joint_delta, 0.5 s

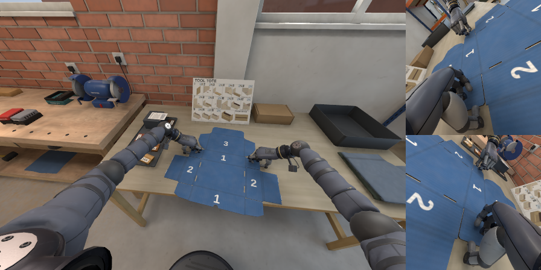R joints 48 32 -49 60 97 -66 -74, 602 -180 0, 4 16 -99, 19 97 17, 19, tips 15 22 107, 17 70 108, 6 43 74, -10 40 66, -22 39 60. L joints 49 29 -46 56 96 -69 -77, 609 171 1, 3 -17 -99, -15 97 -17, 18, tips 16 -23 107, 17 -69 107, 6 -43 74, -10 -40 66, -21 -39 60. Torso joints 719. Base. Head 11 43. Camera 129 16 616, 72 15 -68, 20 -98 0

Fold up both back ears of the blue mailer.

R501503501530495504532488t501502500i500500500m500501500r500500499l500500500 L509510502540496490539487t500497499i500500500m500500500r500500501l500500500 B500500500
